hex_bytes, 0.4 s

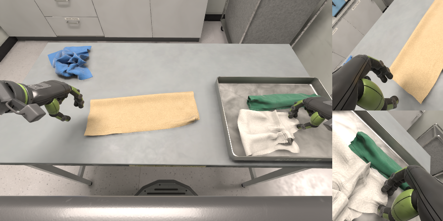R 450 487 266, 0 100 4, -13 -4 99, 25, tips 14 25 124, 24 64 125, 7 66 125, -10 40 66, -21 39 60. L -282 411 257, 0 100 0, -36 0 -93, 35, tips 15 -22 124, 24 -72 126, 7 -72 125, -10 -40 66, -21 -39 60. Base. Head 0 58. Camera 1327, 0 85 53, 100 0 0

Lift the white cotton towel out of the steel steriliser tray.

800800800800800800DC47F88237FF8017B98018007B5803800800800800800800800800800800800800A22800800800800800800800800800800800800800800800800800800800800
